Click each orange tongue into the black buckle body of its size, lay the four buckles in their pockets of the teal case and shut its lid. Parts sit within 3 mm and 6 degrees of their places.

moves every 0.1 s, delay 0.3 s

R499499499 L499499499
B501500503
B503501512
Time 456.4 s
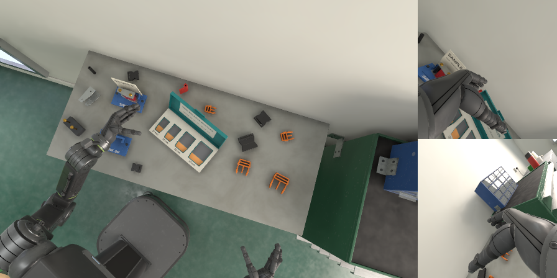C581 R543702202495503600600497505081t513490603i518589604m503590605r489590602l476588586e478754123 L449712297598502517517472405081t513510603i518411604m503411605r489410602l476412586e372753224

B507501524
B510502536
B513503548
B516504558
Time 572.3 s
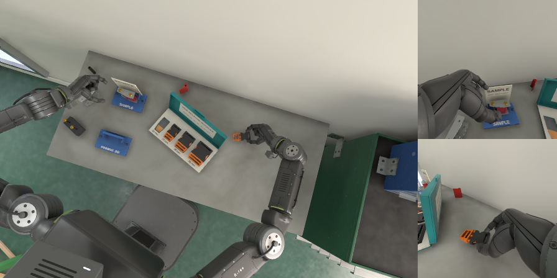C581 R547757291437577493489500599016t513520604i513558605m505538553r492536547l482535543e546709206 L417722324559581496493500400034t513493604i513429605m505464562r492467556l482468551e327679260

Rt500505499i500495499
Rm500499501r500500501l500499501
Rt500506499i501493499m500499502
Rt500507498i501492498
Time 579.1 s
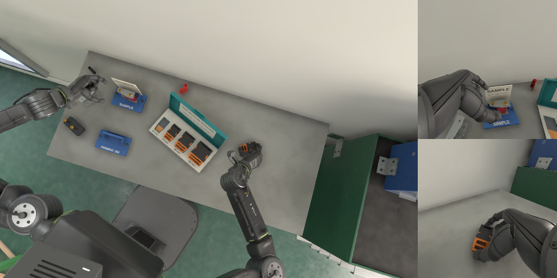C581 R546762281490582556598500518035t513506605i516572606m505536555r492534550l482533545e549720181 L417722324559581496493500400034t513493604i513429605m505464562r492467556l482468551e327679261

Rt499485499i500516499
Rt499486498i500515497
Rt499490497i500505499
Rt500499500i500499501
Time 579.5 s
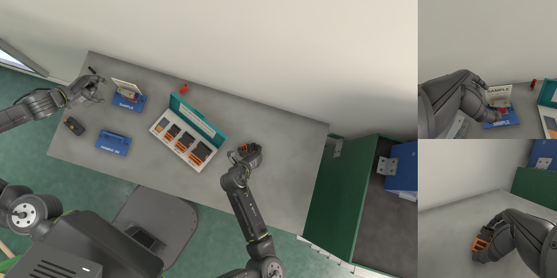C581 R546762281490582556598500518040t513503605i513575606m505536560r491535553l482533548e549720181 L417722324559581496493500400034t513493604i513429605m505464562r492467556l482468551e327679261

Rt500503501i500497501
Ri500497501
Rt500503501
hold
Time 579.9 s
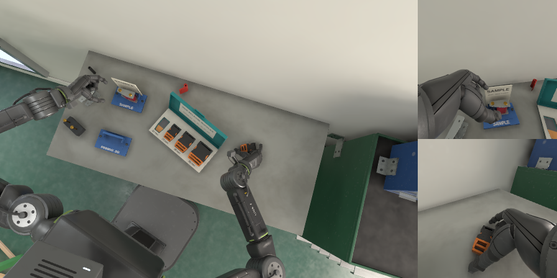C581 R546762281490582556598500518061t512489603i513588604m505536562r492534555l482533550e549720181 L417722324559581496493500400034t513493604i513429605m505464562r492467556l482468551e327679261

hold
R500499499500502500500t500507500i500497499
R500499499500504500500t500512500i500491499
R500500499500504500500t500511500i500490500
Rt500511500i500490500
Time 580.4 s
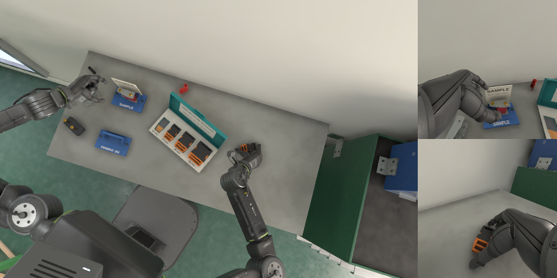C581 R546762281490582556598500518054t512493604i513583606m505536562r492534555l482533550e549720181 L417722324559581496493500400034t513493604i513429605m505464562r492467556l482468551e327679261

R500501499t500505500i500494500
Ri500497500
Rt499510500i500491500m500500498r500500498l500500499
Rt500516499i501486499m500500497l501500498
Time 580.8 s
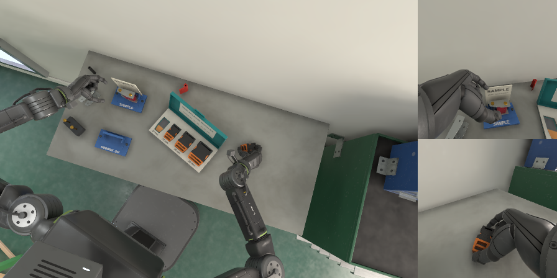C581 R546762281492583556599500514039t513504605i513574605m505536562r492534555l482533550e549721181 L417722324559581496493500400034t513493604i513429605m505464562r492467556l482468551e327679261

Ri501485499r500500497
Rt500517499i501484499m500500497l501501498
Rr500500498l501500498
Rm500500497r500500498l500500498
Rr500500498l500500498
hold
Rm500500498r500500498l500501498
hold
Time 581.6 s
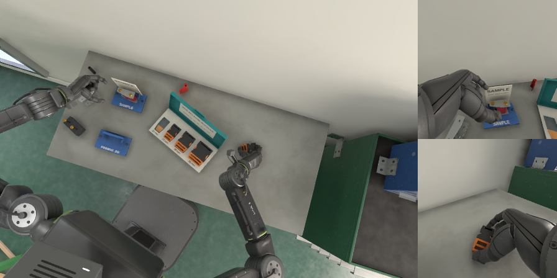C581 R546762281492583556599500514037t514505605i513572605m505536558r492534552l483533547e549721182 L417722324559581496493500400034t513493604i513429605m505464562r492467556l482468551e327679261

R498494499500499500500
R496482500499496499500m500501498r500501498l500501499
R493464502498492498500
R489446503496488498500i501484499l500501499e513476506
R485436503495486497500r500501499e515470509 L500499498
R481430504494484496500e516462514
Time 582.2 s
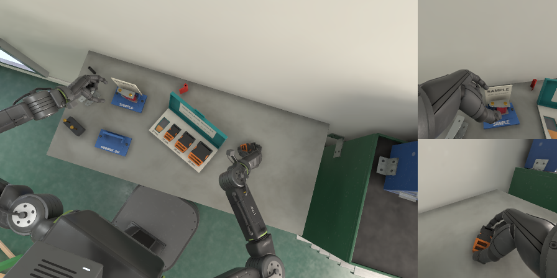C581 R545760281491583555599500516037t513505605i513572605m505537553r492534548l482534543e549720181 L417722324559581496493500400034t513493604i513429605m505464562r492467556l482468551e327679261

R472433507494483496500r500501500e515454522
R460441510495482496500e514442529
R448455513495483496500e509437537
R438471515495485496500e500438546
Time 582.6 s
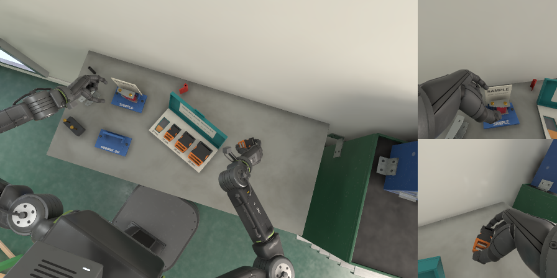C581 R540739283486586549595497531037t513505605i513572605m505537553r492535547l482535543e553712184 L417722323559581496493500400034t513493604i513429605m505464562r492467556l482468551e327679260

R433484516495487496500e490445552
R430493517496488496500e481451556
R429496517496488496500e472458557
R429498517497488497500e465460556
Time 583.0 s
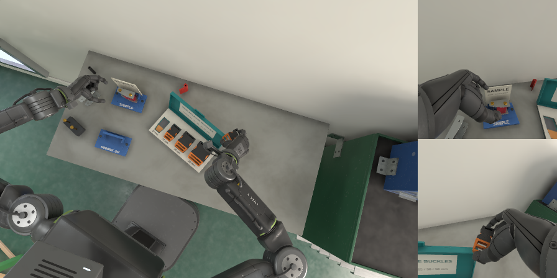C581 R523726287482589542588495548037t513505605i513572605m505537553r492536547l482535543e556693195 L418722323559581496494500400034t513493604i513429605m505464562r492467556l482468551e327679261

R429499517497489497500e459460554
R429501517497489497500e452460552
R431507516497489496500e448474549
R433516516498489496500t501517499e450491543
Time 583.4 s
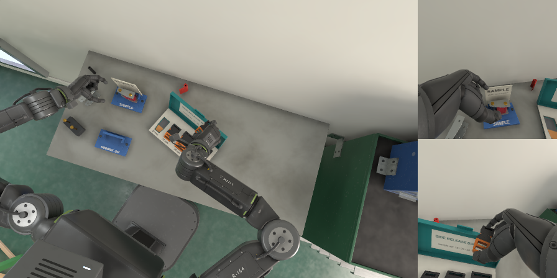C581 R502725293481591536581494558037t513505605i513572605m505537553r492536547l482535543e548679214 L417722324559581496494500400034t513493604i513429605m505464562r492467556l482468551e327680260

R441530514498490496500
R451545511499491497500
R463556508499492498500
R472561505500494499500e478553513
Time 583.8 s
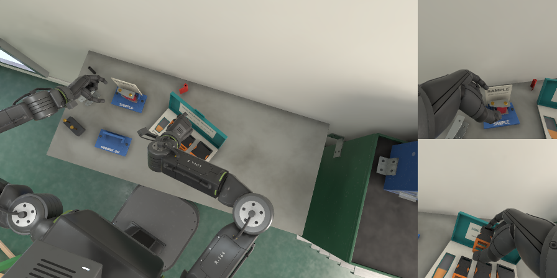C581 R477728299481593530572492569037t513505605i513572605m505537553r492536547l482535543e532669230 L417722324559581496494500400034t513493604i513429605m505464562r492467556l482468551e327679261

R480557503500495499500e485559505
R486546502e490556499
R492532500e493542497
Re496526497
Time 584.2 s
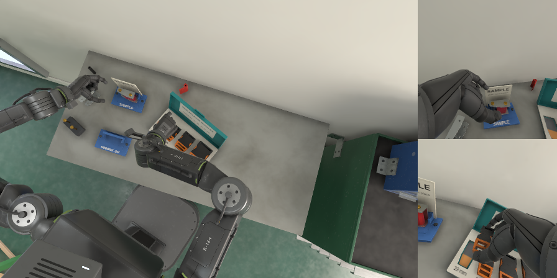C581 R465743302482595527566492574037t513505605i513572605m505537553r492536547l482535543e521679239 L417722324559581496494500400034t513493604i513429605m505464562r492467556l482468551e327680261

hold
R501502499t502517499
hold
hold
